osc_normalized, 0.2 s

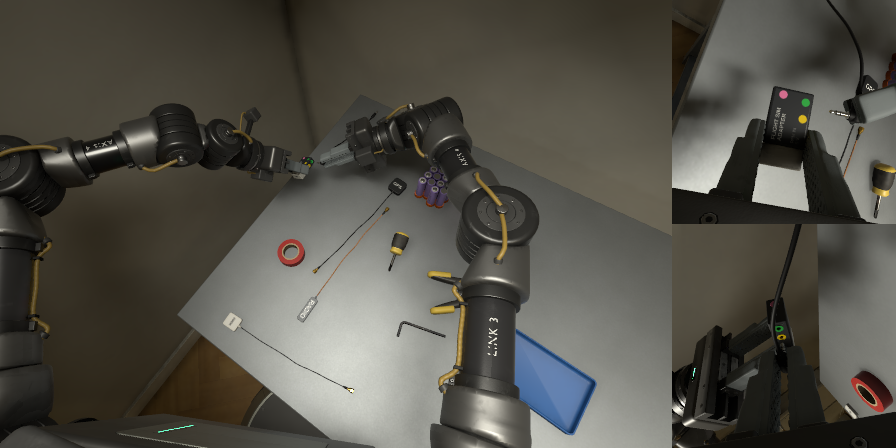R 667 -25 119, -18 90 -40, -18 -43 -88, 8. L 650 43 101, 30 -56 -77, -32 -82 47, 29. Base. Camera 206 -153 793, 41 12 -90, 12 -99 -7

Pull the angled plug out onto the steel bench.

[-0.006, 0.000, -0.025, -0.033, 0.023, 0.001, 1.00, 0.000, 0.000, 0.000, 0.000, 0.000, 0.000, 1.00, 0.000, 0.000, 0.000]
